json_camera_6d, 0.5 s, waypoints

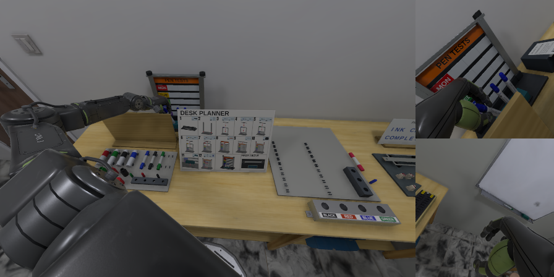R 789 227 118, 0 68 73, 93 26 -24, 46, tips 15 16 124, 24 77 126, 7 77 126, -10 40 66, -22 39 60. L -220 -141 809, 13 45 88, -44 82 -36, 7, tips 15 -34 125, 24 -55 125, 6 -57 125, -10 -43 56, -22 -42 51. Base. Head 34 48. Camera 655, 0 -67 -74
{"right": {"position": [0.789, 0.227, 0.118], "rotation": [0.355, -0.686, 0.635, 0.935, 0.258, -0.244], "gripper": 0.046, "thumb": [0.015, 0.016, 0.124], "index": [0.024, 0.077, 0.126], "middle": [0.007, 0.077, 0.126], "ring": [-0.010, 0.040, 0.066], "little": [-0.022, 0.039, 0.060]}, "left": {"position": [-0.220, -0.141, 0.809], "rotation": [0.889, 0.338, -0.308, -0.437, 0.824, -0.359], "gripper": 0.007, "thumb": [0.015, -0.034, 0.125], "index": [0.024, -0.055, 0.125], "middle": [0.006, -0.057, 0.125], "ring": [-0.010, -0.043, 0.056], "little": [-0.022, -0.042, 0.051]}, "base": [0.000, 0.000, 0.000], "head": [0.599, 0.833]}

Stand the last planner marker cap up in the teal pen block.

{"right": {"position": [0.789, 0.227, 0.118], "rotation": [0.355, -0.686, 0.635, 0.935, 0.258, -0.245], "gripper": 0.046, "thumb": [0.015, 0.017, 0.124], "index": [0.024, 0.077, 0.126], "middle": [0.006, 0.077, 0.126], "ring": [-0.010, 0.040, 0.066], "little": [-0.021, 0.039, 0.060]}, "left": {"position": [-0.215, -0.151, 0.817], "rotation": [0.889, 0.339, -0.308, -0.453, 0.750, -0.482], "gripper": 0.000, "thumb": [0.014, -0.048, 0.121], "index": [0.023, -0.052, 0.124], "middle": [0.005, -0.048, 0.121], "ring": [-0.010, -0.043, 0.056], "little": [-0.022, -0.042, 0.051]}, "base": [0.000, 0.000, 0.000], "head": [0.599, 0.833]}
